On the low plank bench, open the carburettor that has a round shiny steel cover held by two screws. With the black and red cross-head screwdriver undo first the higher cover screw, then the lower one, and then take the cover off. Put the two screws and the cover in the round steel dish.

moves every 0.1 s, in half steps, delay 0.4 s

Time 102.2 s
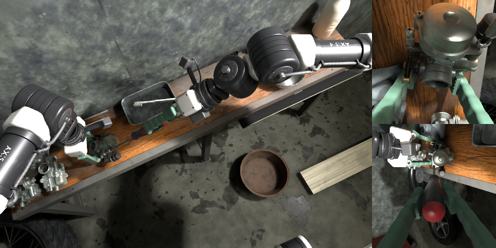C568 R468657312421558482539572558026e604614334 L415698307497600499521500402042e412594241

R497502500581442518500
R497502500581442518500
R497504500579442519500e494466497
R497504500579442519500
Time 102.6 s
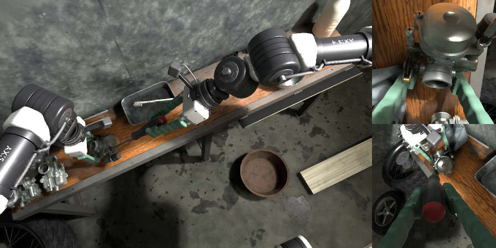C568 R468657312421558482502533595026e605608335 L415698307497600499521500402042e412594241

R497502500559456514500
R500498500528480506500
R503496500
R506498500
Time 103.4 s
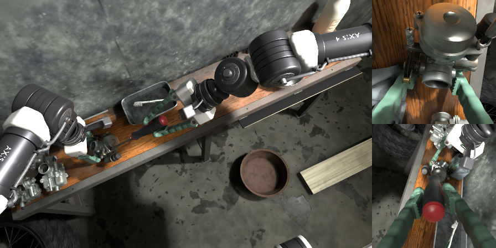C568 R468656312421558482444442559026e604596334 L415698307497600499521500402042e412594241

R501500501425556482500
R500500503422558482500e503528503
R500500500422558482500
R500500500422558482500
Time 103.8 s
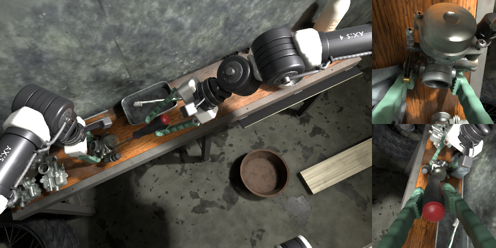C568 R470655312421559482446448566026e606597334 L415698307497600499521500402042e412594241

R500502500422558482500
R499502501422558482500e497528500
R499500501422558482500
R499498499422558482500
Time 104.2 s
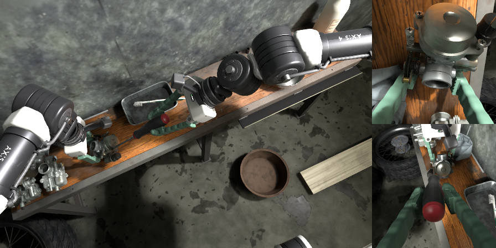C568 R470655312421559482479503598026e606603335 L415698307497600499521500402042e412594241

R500502500422558482500
R500502500422558482500e496524499
R499500501422558482500
R499498501422558482500
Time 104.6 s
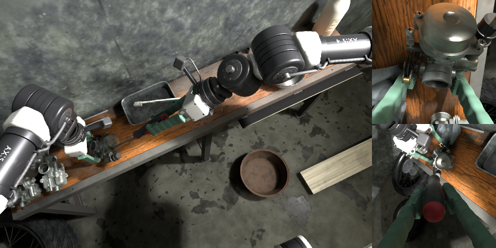C568 R470655312421558482524557578026e606610335 L415698307497600499521500402042e412594241

R500500500421556481500
R500500500422556482500
R500502500422558482500e493524496
R500502500422558482500
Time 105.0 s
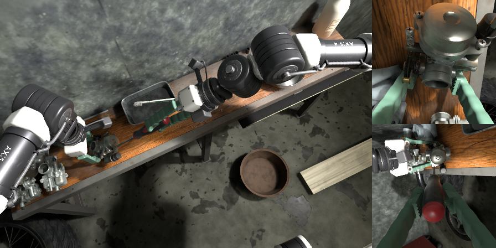C568 R470656312421558482554581525026e605617334 L415698307497600499521500402042e412594241

R500500500422558482500
R500500500421558481500e486538492
R500500500421558481500
R500500500422556482500
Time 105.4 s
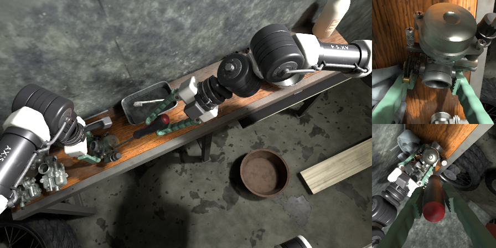C568 R470656312421558482557561446026e604623333 L415698307497600499521500402042e412594241

R499500501422558482500
R499500501422558482500
R499500499422558482500e489520492
R500500500422558482500
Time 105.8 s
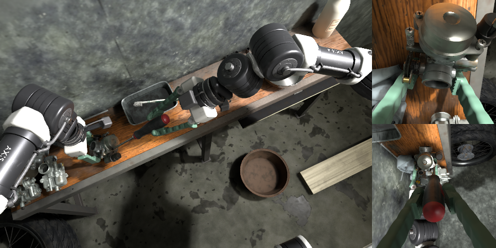C568 R470656312421559482528508404026e602631332 L415698307497600499521500402042e412594241

R499500501433548485500
R500502500463526492500
R500500500
hold
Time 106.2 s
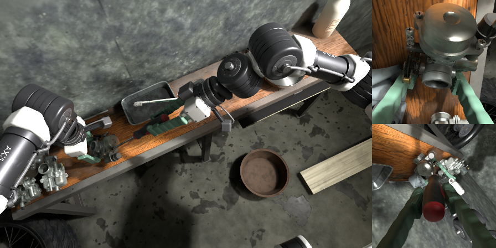C568 R470656312421559482483451415026e599636330 L415698307497600499521500402042e412594241

hold
R504496504500500500500
R510494510496502499500
R513496521490508496500
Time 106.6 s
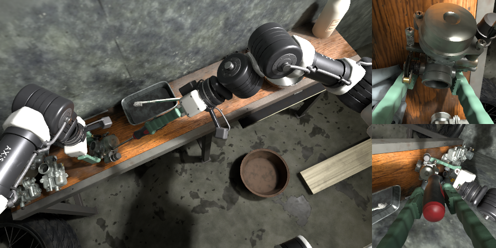C568 R470655312421558482462430440026e598639329 L415698307497600499521500402042e412594241

R510502532483512494500
R506508542476516493500
R503514548475518492500
R499516544476518493500
R496514538479518493500
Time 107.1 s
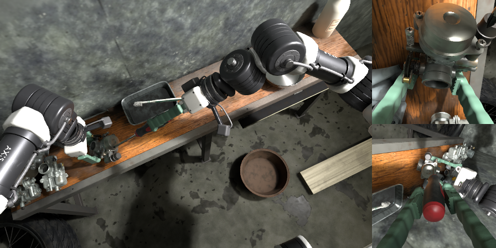C568 R472655314421559482459428443026e599638329 L415698307497600499521500402042e412594241

R490516524486512494500
R484516510494506497500
R483514500
R487510499
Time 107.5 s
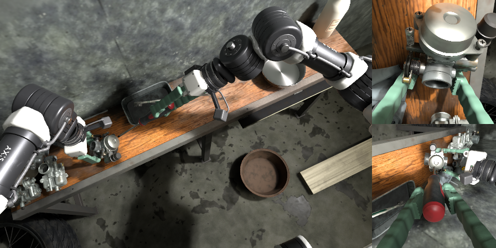C568 R473657324422560481449422463026e599638329 L415698307497600499521500402042e412594241

R493506499
R497502500
hold
hold
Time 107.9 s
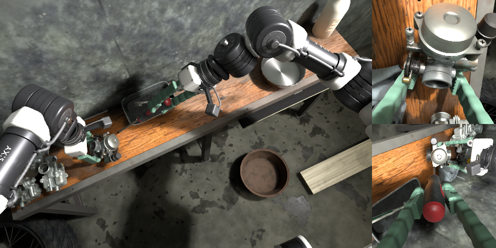C568 R470660327423561481445421471026e596639328 L415698307497600499521500402042e412594241

R499500499
R497500497
R496502499
R496502499
R496504499
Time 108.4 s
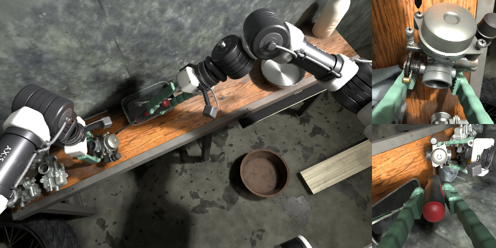C568 R469661327423560481445421471026e596639328 L415698307497600499521500402042e412594241

R496504499
R494504500
R494504500
R496504499499500501500
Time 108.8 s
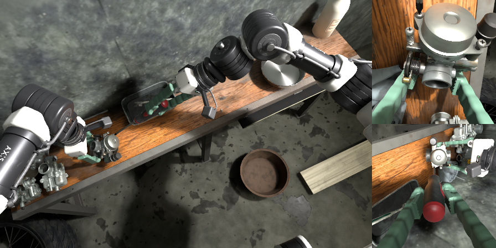C568 R468661326423560481446421471026e595639328 L415698307497600499521500402042e412594241

hold
R496504499
hold
hold
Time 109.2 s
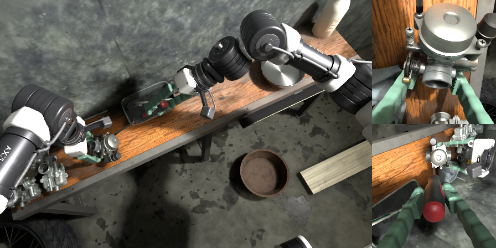C568 R468662326423561481445421471026e594639328 L415698307497600499522500402042e412594241

R493506499
R489508497
R487512496
R486514494
R483516494
R480518494e489500497
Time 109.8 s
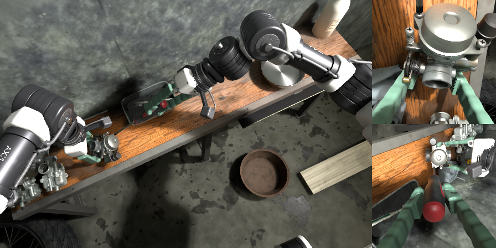C568 R467662326423560481446421472026e594639328 L415698307497600499522500402042e412594241

R479520493
R479522493503498500500
R480522492510492501500
R482522493518486504500
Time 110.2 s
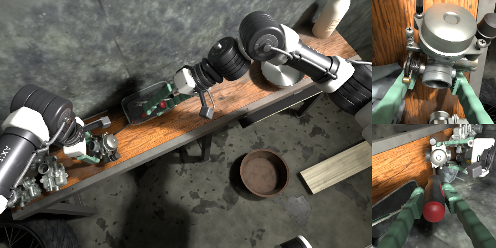C568 R467662326422560481446421472026e594640328 L415698307497600499523500403042e412594241

R482522493525480506500
R483522492533474507500
R482520490538470507500
R483518489542468508500
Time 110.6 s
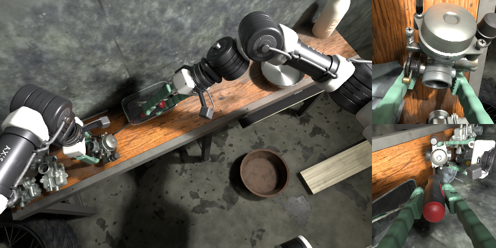C568 R466662326422560481448422466026e594639328 L414698306496600498524499403042e412594241

R483520489545464511500
R484520490548460511500
R483520492554456511500
R483520489557454511500e494478506
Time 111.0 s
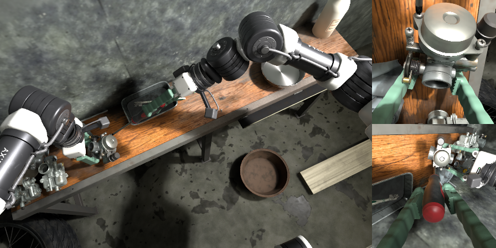C568 R466662327422560481458428445026e595637329 L414698306496600499525500403042e411594240

R483520489562450514500e497476506
R483520489565450514500
R484520490541468507500
R484522490516488501500
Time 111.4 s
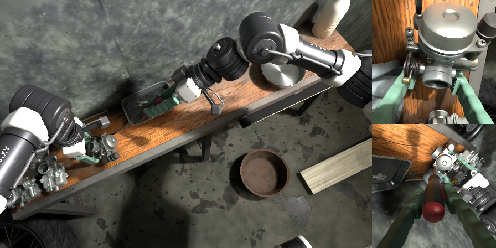C568 R466662327422559481488456411026e596634330 L414698306496600498525499403042e412594240

hold
hold
R489518492
R493514493
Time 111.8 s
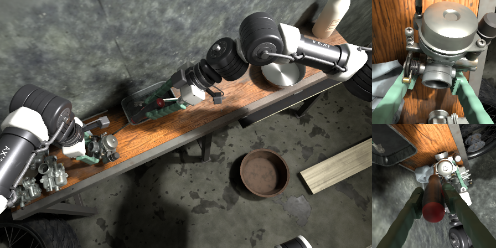C568 R466662327422560482515490402026e598629332 L414698306496600498525499403042e412594241

R497510494
R501506496
R500506497499498499500
R497506497
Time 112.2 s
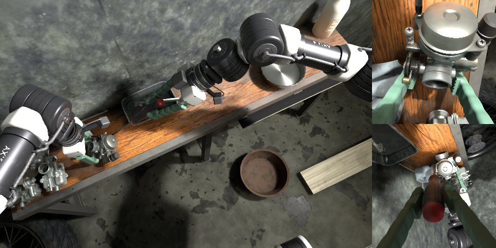C568 R466662326422559482516491402026e599629332 L414698306496600498524499403042e412594241

hold
hold
R499506496
R500504497506494500500
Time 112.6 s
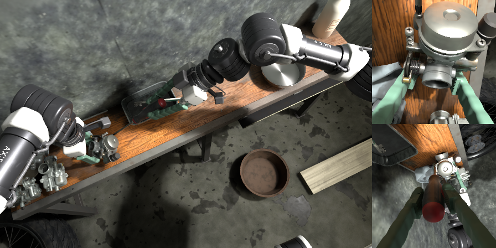C568 R467662326422560482516491402026e599629332 L414698307496600499522500403042e412594240

R499504499533472507500
R497504497562448514500
R497504497578438518500
R499506496581436518500e504460507
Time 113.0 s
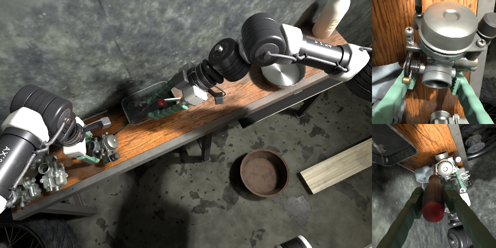C568 R467662326422560482516491402026e600629332 L415698307496600499522500402042e412594240

R497506497581436518500
R497506497584436518500
R497506497584436518500
R499508499581438518500
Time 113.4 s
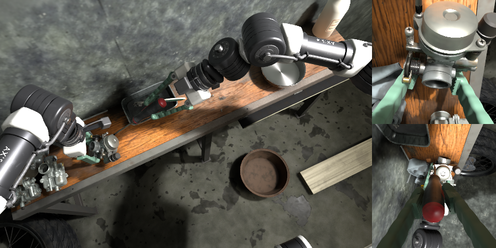C568 R467662326422559481548538421026e601625333 L415698307496600499522500402042e412594240

R499508499581438518500e497458503
R499508499584438518500
R497506497584438518500
R497506500582438517500
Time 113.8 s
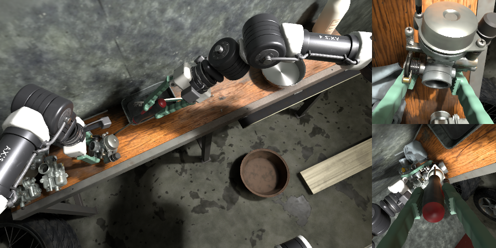C568 R467662326422559481562577486026e602617334 L415698307496600499522500402042e412594241

R497506500582438517500
R497506500584438518500
R497506500582438519500e489458497
R497506500582438519500
